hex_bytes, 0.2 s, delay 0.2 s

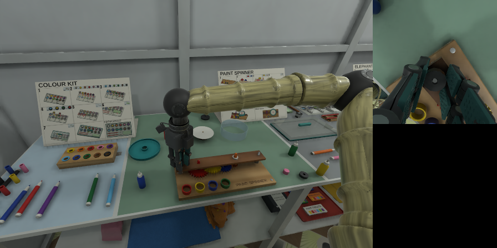R -23 430 417, 0 100 0, 68 1 74, 27. Base. Camera 1305, 0 54 84, 100 0 0

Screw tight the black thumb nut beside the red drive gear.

8047FE8017FE801A70FEF800800800
